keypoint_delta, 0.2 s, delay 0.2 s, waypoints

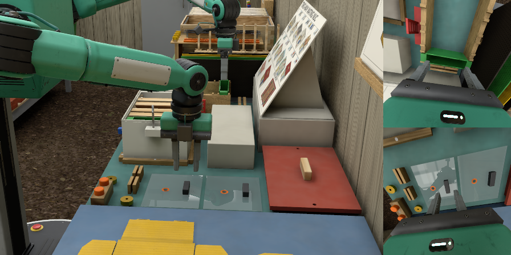R -12 492 1026, -1 100 1, 100 1 -9, 34. L 110 431 1612, 0 100 0, 8 0 100, 88. Base. Camera 1344, 0 36 93, 100 0 0

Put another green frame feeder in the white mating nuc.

R500500500 L500504499498501500500501500 B500500500
